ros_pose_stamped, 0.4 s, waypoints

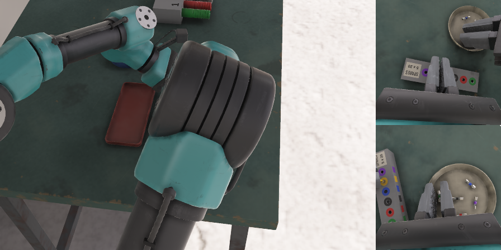R 714 -313 27, 70 -15 -70, -20 -98 1, 11. L 771 -230 51, 2 -75 -66, -100 -2 -1, 4. Camera 68 -380 804, 61 13 -78, 17 -99 -3
right_pose: {position: {x: 0.7136, y: -0.3134, z: 0.0270}, orientation: {x: 0.918, y: -0.089, z: 0.384, w: 0.042}}
right_gripper: {position: 0.0109}
left_pose: {position: {x: 0.7711, y: -0.2304, z: 0.0505}, orientation: {x: 0.649, y: -0.641, z: 0.295, w: 0.285}}
left_gripper: {position: 0.0039}

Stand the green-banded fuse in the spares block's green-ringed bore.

right_pose: {position: {x: 0.7133, y: -0.3133, z: 0.0243}, orientation: {x: 0.918, y: -0.089, z: 0.384, w: 0.042}}
left_pose: {position: {x: 0.7712, y: -0.2304, z: 0.0485}, orientation: {x: 0.649, y: -0.641, z: 0.294, w: 0.285}}
left_gripper: {position: 0.0000}
